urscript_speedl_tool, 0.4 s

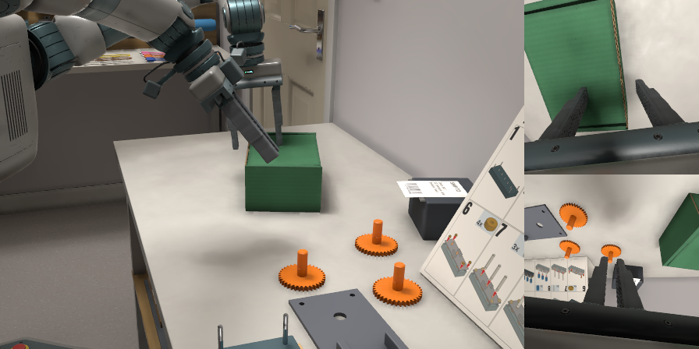R 13 328 958, 61 79 -2, 4 0 100, 14. L -8 401 1239, 11 99 0, -99 11 3, 81. Base. Camera 501, 0 36 93, 100 -1 0

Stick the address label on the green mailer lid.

speedl(in_tool([-0.053, 0.036, 0.040, 0.08, -0.08, -0.72]), a=5) # right
rq_move(203) # right
speedl(in_tool([-0.099, 0.061, -0.110, -0.02, -0.02, -0.36]), a=5) # left
rq_move(95) # left
set_base([0.000, 0.000, 0.000])
